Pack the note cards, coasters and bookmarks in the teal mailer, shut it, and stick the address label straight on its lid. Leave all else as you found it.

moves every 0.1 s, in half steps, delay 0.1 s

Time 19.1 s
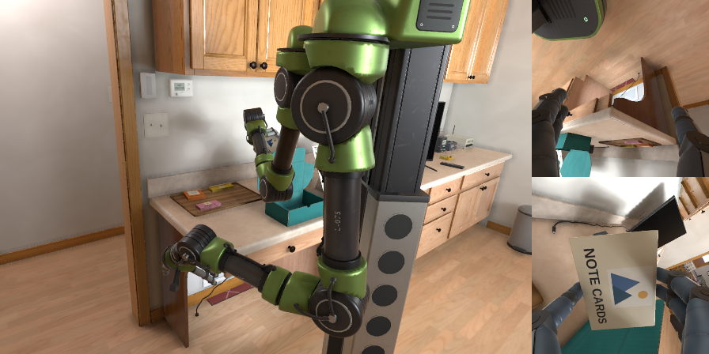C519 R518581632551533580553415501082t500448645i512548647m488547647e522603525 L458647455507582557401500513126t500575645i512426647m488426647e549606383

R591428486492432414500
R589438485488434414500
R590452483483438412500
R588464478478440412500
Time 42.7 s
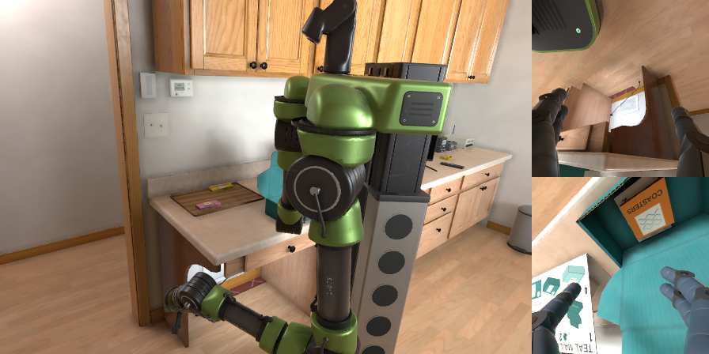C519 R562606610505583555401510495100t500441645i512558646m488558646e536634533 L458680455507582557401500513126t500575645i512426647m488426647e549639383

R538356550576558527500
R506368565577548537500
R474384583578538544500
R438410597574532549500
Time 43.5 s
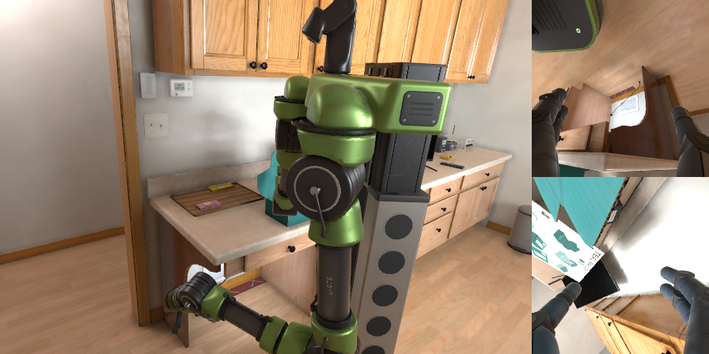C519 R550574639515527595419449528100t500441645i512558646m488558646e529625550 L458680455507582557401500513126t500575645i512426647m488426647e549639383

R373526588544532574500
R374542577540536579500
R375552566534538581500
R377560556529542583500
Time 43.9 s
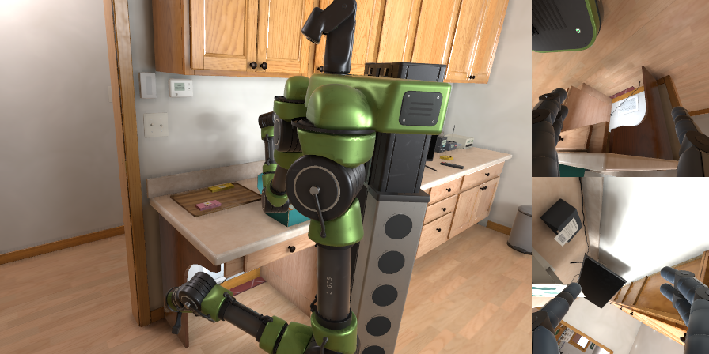C519 R532578652525513596449418524100t500441645i512558646m488558646e521624551 L458680455507582557401500513126t500575645i512426647m488426647e549639383

R379564548525546585500
R381566540521552586500
R383568535519554585500
R385568531516558583500
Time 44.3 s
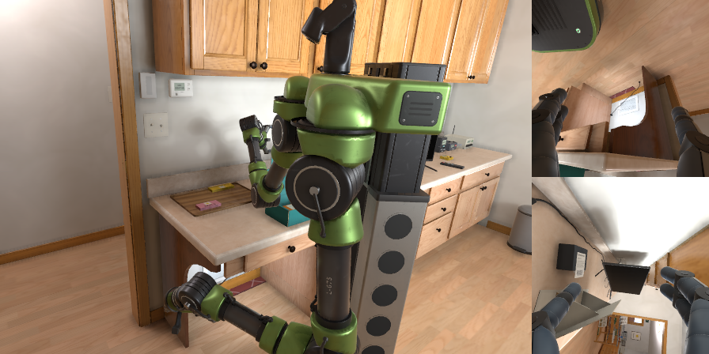C519 R509590662546517587505401516100t500441645i512558646m488558646e509619555 L458680455507582557401500512126t500575645i512426647m488426647e549639383

R386568529513562584500
R388568526512566586500
R389568522509568587500
R394568518507570588500
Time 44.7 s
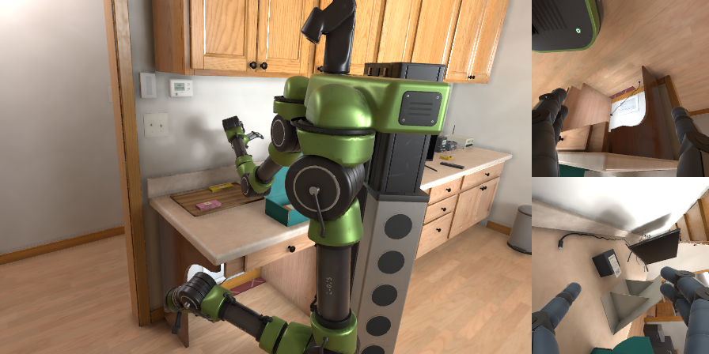C519 R491602666563536568552415497100t500441645i512558646m488558646e499610561 L458680455507582557401500513126t500575645i512426647m488426647e549639383

R399568516505570587500
R403566513502572588500
R409562509501570585500
R423552507499560575500
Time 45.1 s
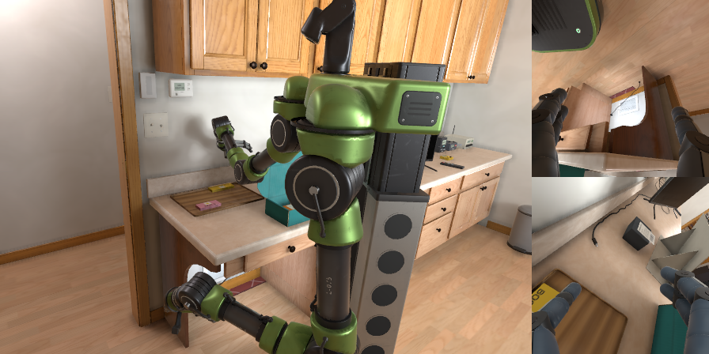C519 R474614669562566543579448467100t500441645i512558646m488558646e493598568 L458680455507582557401500513126t500575645i512426647m488426647e549639383

R440542504499548562500
R453532502497540552500
R460530501497536547500
R460528501495534547500
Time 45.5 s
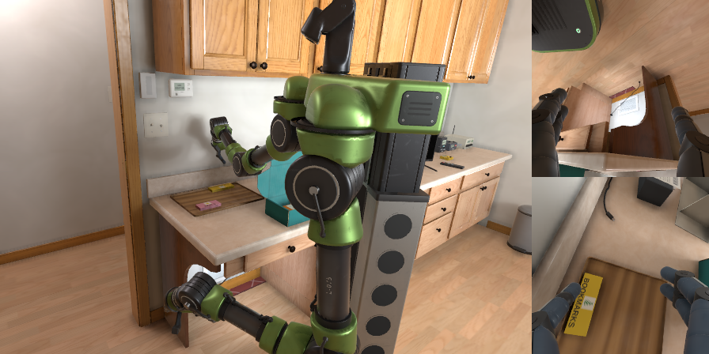C519 R464621669547584528580473446100t500441645i512558646m488558646e492593571 L458680455507582557401500513126t500575645i512426647m488426647e549639383

R462528500494534546500
R462526500494532546500
R462530500493532543500
R465546499494530539500
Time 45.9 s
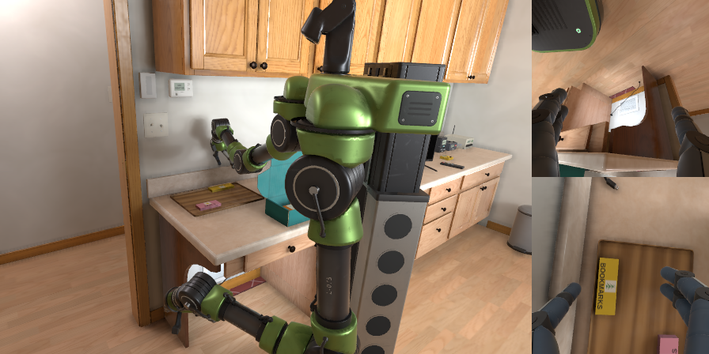C519 R457626669528594517573491432100t500441645i512558646m488558646e493592573 L458680455507582557401500513126t500575645i512426647m488426647e549639383

R471560500494526535500
R481552498495516524500
hold
hold
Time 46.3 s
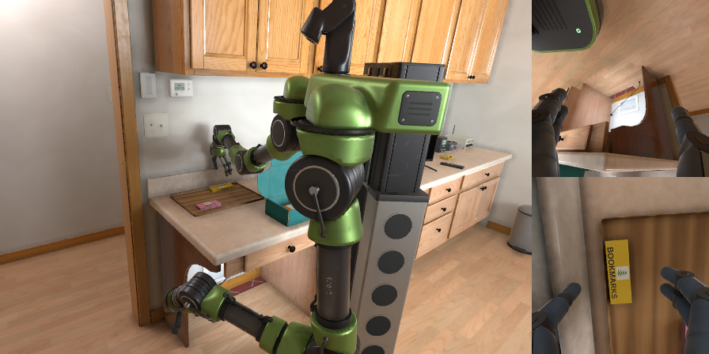C519 R452635669516598512565499424100t500441645i512558646m488558646e494593572 L458680455507582557401500513126t500575645i512426647m488426647e549639383

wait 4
R504496497
hold
hold
hold
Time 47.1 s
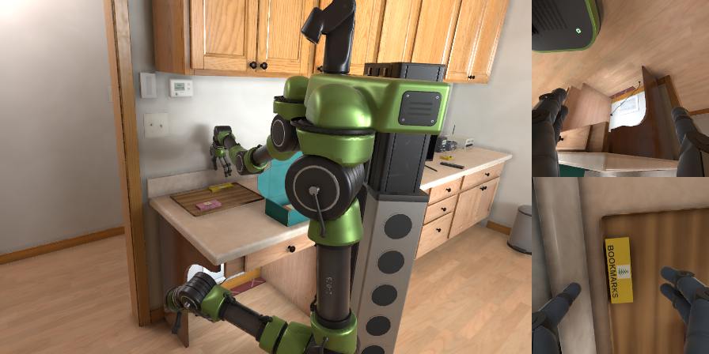C519 R452635669514598512565500424100t500441645i512558646m488558646e494593572 L458680455507582557401500513126t500575645i512426647m488426647e549639383

hold
R503510499500502500500t500510500i500491500m500491500
R503524499t500513500i500487500m500487500
R503536499t500513500i500487500m500487500
R503540499502500501500t500512500i500488500m500488500
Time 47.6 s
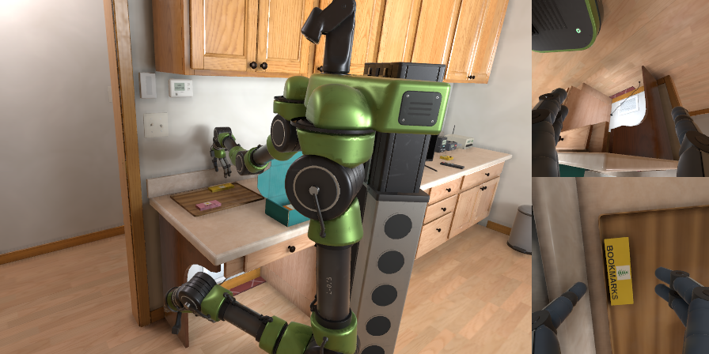C519 R452637669515598512565500424081t500451645i512549646m488549646e494593572 L458680455507582557401500513126t500575645i512426647m488426647e549639383

R504542497t500506500i500496500m500496500
R504540497i500497500m500497500
R502536496t500504500i500497500m500497500
R501528498t500511499i500491500m500491500
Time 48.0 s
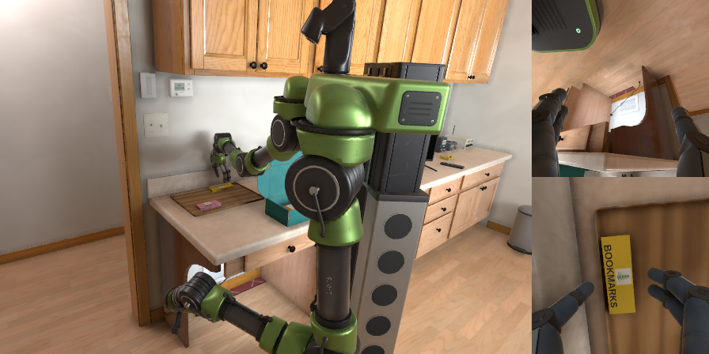C519 R453645669514598512565500424066t500459645i512541646m488542646e495595571 L458680455507582557401500513126t500575645i512426647m488426647e549639383

R501524498t500503500i500498500m500498500
R503522499t500498500
R503520499t500495501m500502500
R503522499
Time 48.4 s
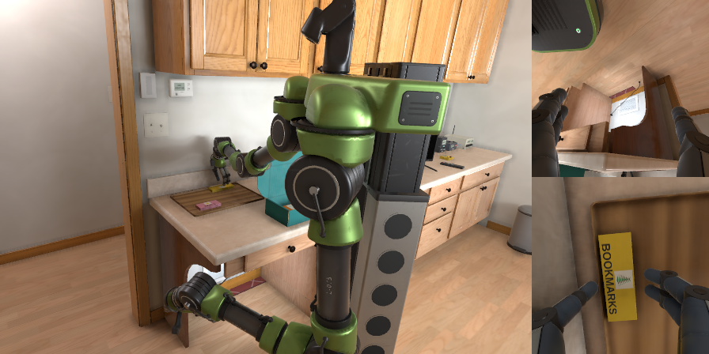C519 R452650669514598512565500424060t500461645i512538646m488539646e495595571 L458680455507582557401500513126t500575645i512426647m488426647e549639383

R501526498
R502528496
R510522489
R518512480
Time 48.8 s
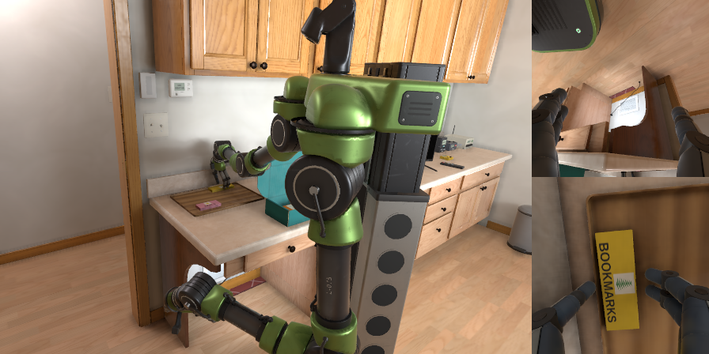C519 R453654669514598512565500424062t500460646i512539646m488539646e495596571 L458680455507582557401500513126t500575645i512426647m488426647e549639383

R525504472
R525502470
R517508479
R506512492
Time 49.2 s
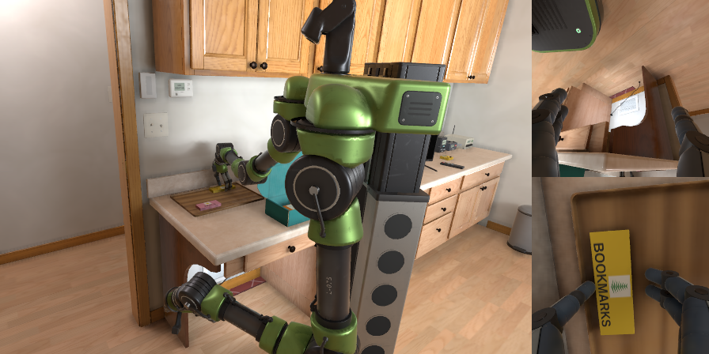C519 R456656665514598513565501424062t500459646i512539646m488539646e498603567 L458680455507582557401500513126t500575645i512426647m488426647e549639383

R500510500
hold
hold
hold
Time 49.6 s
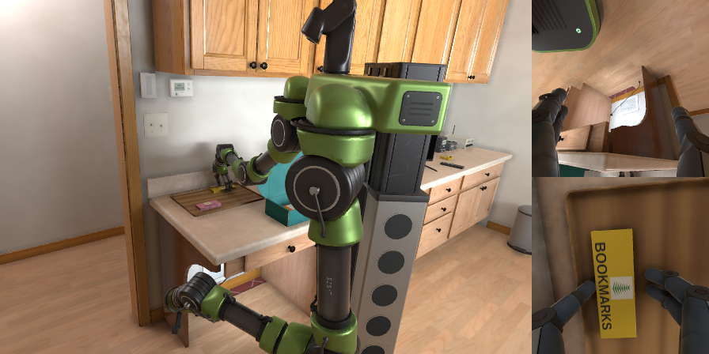C519 R456656665514598512565500424063t500460646i512539646m488540646e498602567 L458680455507582557401500513126t500575645i512426647m488426647e549639383

Rt500504500i500496501m500496501
Rt500505500i500495501m500495501
Rt500505500i500495500
Rt500505500i500495500
Rt500505500i500494500m500495500
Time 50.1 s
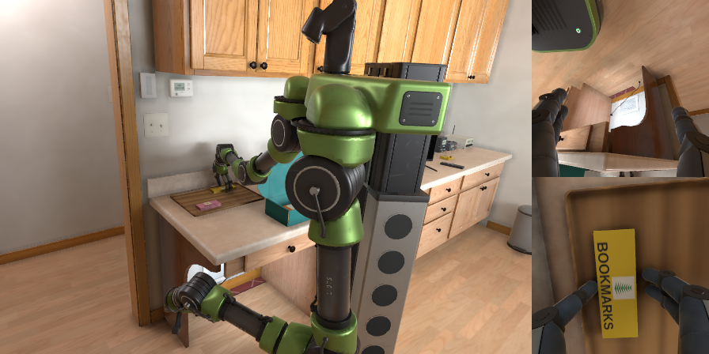C519 R456656665515598512565500424056t500464646i512535647m488539647e498602567 L458680455507582557401500513126t500575645i512426647m488426647e549639383

Rt500505500
Rt500506500i500495500m500499500
Rt500503499i500497499m500498500
Rt500509497i500492498m500492499
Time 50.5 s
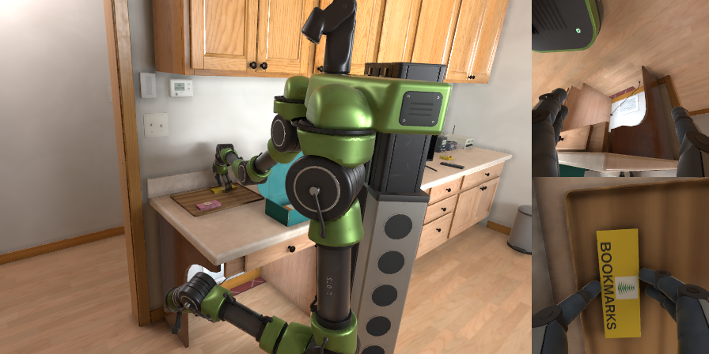C519 R456656665515598512565500424049t500469646i512531647m488539646e498602567 L458680455507582557401500513126t500575645i512426647m488426647e549639383

Rt500515495i500487496m500486498
Rt500517495i500485496m500484498
Rt500516496i500482496
R501498498i500480495m500493499
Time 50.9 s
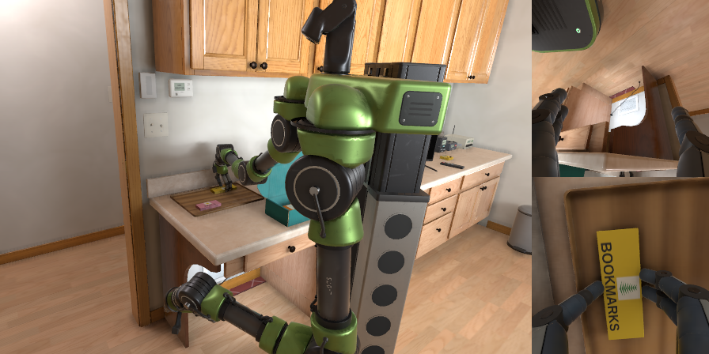C519 R456657665515598512565500424043t500472644i512531647m488532645e498602567 L458680455507582557401500513126t500575645i512426647m488426647e549639383

R501494498
R501484498
R501464498
R503446490501502498500
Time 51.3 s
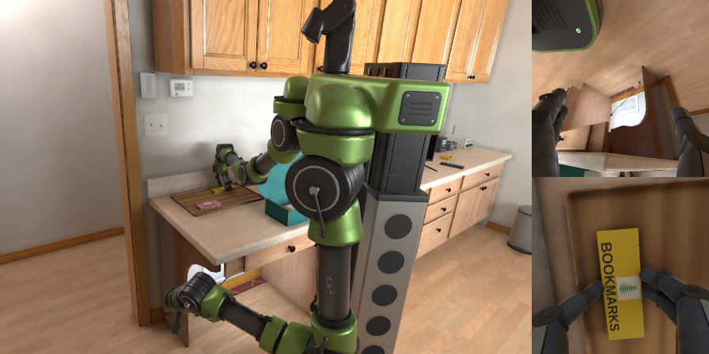C519 R456655665514598512565500424042t500472644i512531647m488532645e498603567 L458680455507582557401500513126t500575645i512426647m488426647e549639383

R511444450491502491500
R522454404483504485500
R533466367477506482500
R542470354479506488500
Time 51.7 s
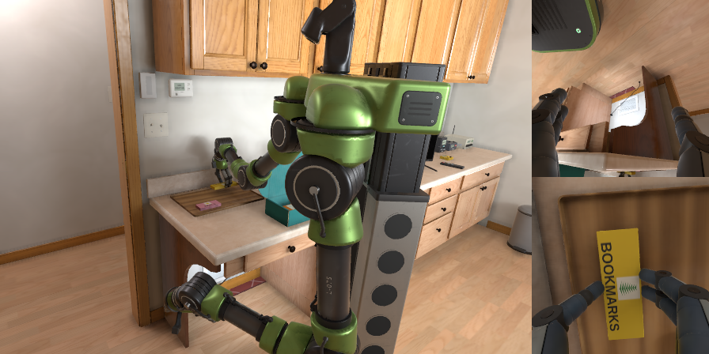C519 R458647653520598506563491423042t500472644i512531647m488532645e498609562 L458680455507582557401500512126t500575645i512426647m488426647e549639383

R549474348484508492500
R554476346487508494500
R557480345
R555482344497504496500
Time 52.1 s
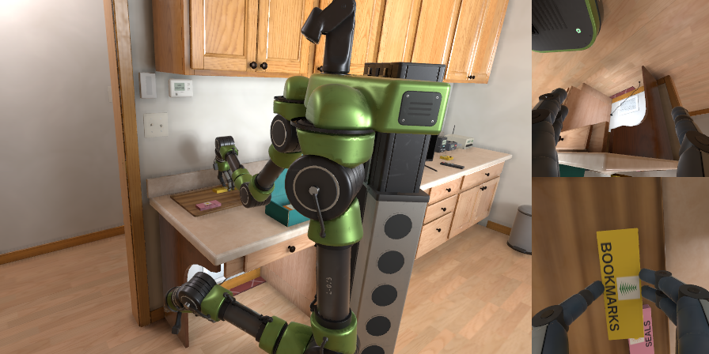C519 R466643628524597498560484421042t500472644i512531647m488532645e503622547 L458680455507582557401500513126t500575645i512426647m488426647e549639383

R555484344502502496500
R557486345506500496500
R557488345508498497500
R558490346507496499500
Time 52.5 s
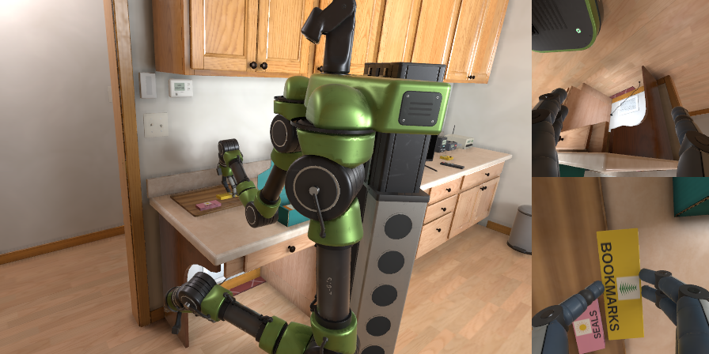C519 R475641603525597502560486421042t500472644i512531647m488532645e511633529 L458680455507582557401500513126t500575645i512426647m488426647e549639383

R562490348506494501500
R569490351503492504500
R585484365494494508500
R602476385485496513500
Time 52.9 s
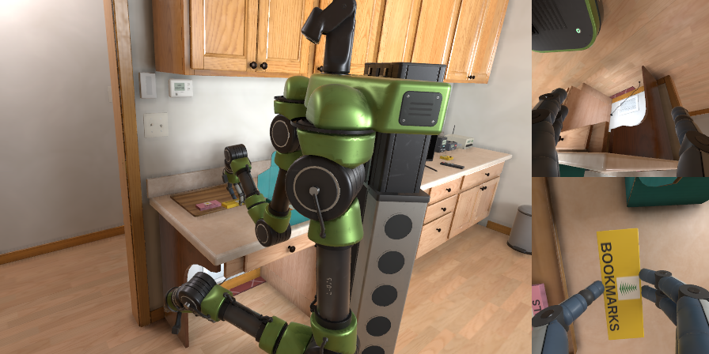C519 R485640579522597505563490423042t500472644i512531647m488532645e523639510 L458680455507582557401500513126t500575645i512426647m488426647e549639383

R624468427479502512500
R640464467478508509500
R649468509488512503500
R651472537498516499500
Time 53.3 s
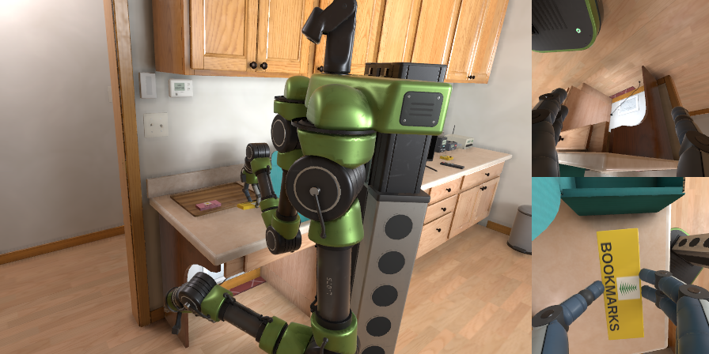C519 R506634571516599495561486422042t500472644i512531647m488532645e529640505 L458680455507582557401500513126t500575645i512426647m488426647e549639383

R646480561509516495500
R641484577515516496500
R631490592520516496500
R625494605519514498500
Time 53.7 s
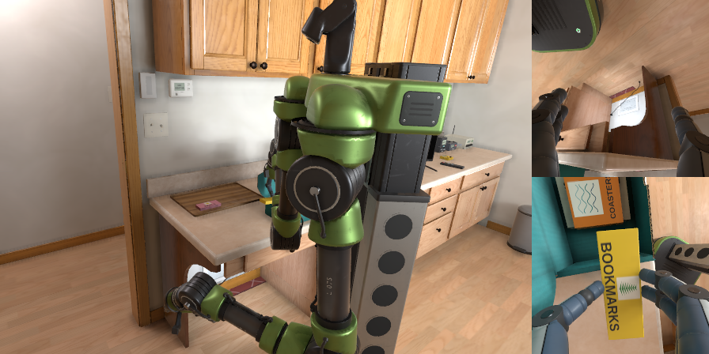C519 R529632582517599500554490416042t500472644i512531647m488532645e531640510 L458680455507582557401500513126t500575645i512426647m488426647e549639383

R619498613520514501500
R611500611520512501500
R579500580
R545498544509504500500
